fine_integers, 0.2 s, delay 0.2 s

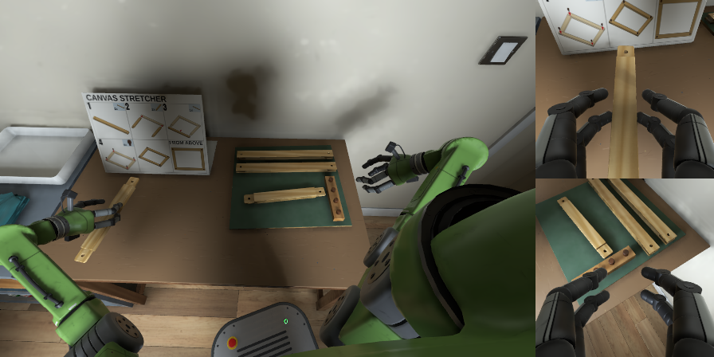R 413 -470 131, 47 40 -78, 64 -77 0, 46, tips 18 -31 147, 18 31 146, -18 31 146, -18 -31 146. L 585 347 86, 61 -36 -70, -51 -86 0, 45, tips 18 31 146, 18 -31 146, -18 -23 146, -18 24 146. Base. Head -19 54. Camera 102 -24 728, 55 -19 -81, -32 -95 0
41326,-47030,13121,-26025,-9483,-9040,4562,1844,-3099,14676,1842,3063,14639,-1842,3062,14639,-1842,-3064,14639,58533,34699,8625,26279,-7151,10966,4528,1842,3069,14648,1842,-3059,14648,-1842,-2338,14611,-1842,2352,14612,0,0,0,-3244,9459

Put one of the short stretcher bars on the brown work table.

41323,-47012,13125,-26023,-9474,-9026,4610,1844,-3119,14681,1842,3015,14669,-1842,3015,14669,-1842,-3015,14668,60741,41947,6967,27422,-4843,11445,4532,1842,3081,14649,1842,-3087,14654,-1842,-772,14114,-1842,782,14115,6,-3,1,-3244,9459
